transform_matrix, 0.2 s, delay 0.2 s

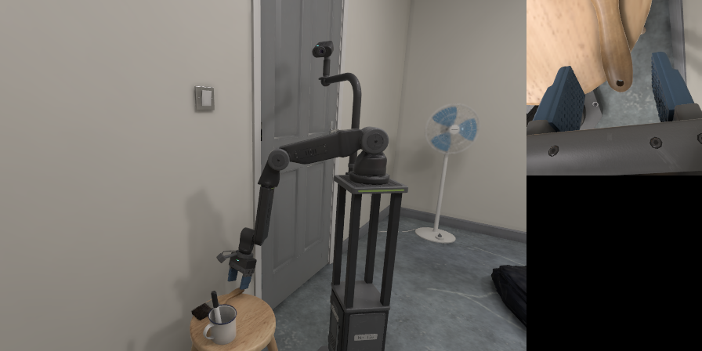R 463 -55 500, 24 20 -95, 64 -76 0, 62. Camera 444 931 1148, -8 -97 -22, -100 8 0
matrix: 0.727 0.645 0.236 0.463 0.614 -0.764 0.197 -0.055 0.308 0.002 -0.952 0.500; gripper: 0.062

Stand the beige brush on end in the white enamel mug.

matrix: 0.716 0.648 0.259 0.479 0.608 -0.762 0.223 -0.044 0.342 -0.002 -0.940 0.470
